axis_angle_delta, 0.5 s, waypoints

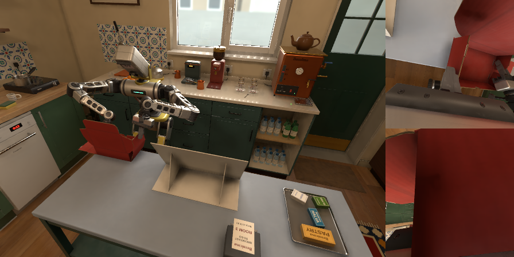R 515 -80 58, 72 -1 -70, 1 100 0, 2. L 466 178 157, 26 -19 -95, 0 -98 19, 0. Base. Camera 1271 668 800, -82 -18 -54, -23 97 3

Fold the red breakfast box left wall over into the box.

right position: 0.0 0.1 -0.8; rotation: 0.06 -0.85 0.52 0.9; gripper: 0.0
left position: 0.9 -4.2 -0.7; rotation: 1.00 0.00 0.04 11.3; gripper: 2.4
base: 0.0 0.0 0.0
